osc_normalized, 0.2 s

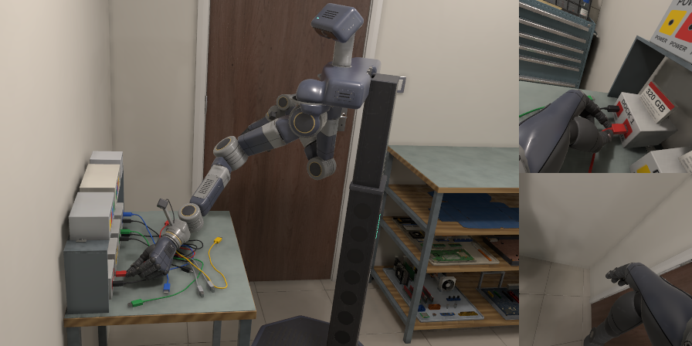R 388 -280 134, 0 0 -100, 100 0 0, 96, tips 15 -12 123, 21 106 124, 4 106 125, -13 107 122, -28 104 102. L 436 660 36, 70 46 -54, 55 -84 -1, 0, tips 13 -39 124, 16 -54 125, 6 -45 63, -10 -42 56, -22 -41 51. Base. Camera -224 1760 834, 26 -90 -36, -95 -30 8

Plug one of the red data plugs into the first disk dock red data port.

[0.000, 0.000, 0.000, 0.000, 0.000, 0.000, -1.00, 0.000, 0.000, 0.000, 0.000, 0.000, 0.000, 0.000, 0.000, 0.000, 0.000, 0.000, 0.000, 0.000, 0.000, 0.000, 0.014, 0.001, 0.001, 0.000, 0.000, 0.000, 1.00, 0.000, 0.000, 0.000, 0.000, 0.000, 0.000, 0.000, 0.000, 0.000, 0.000, 0.000, 0.000, 0.000, 0.000, 0.000, 0.000, 0.000, 0.000]
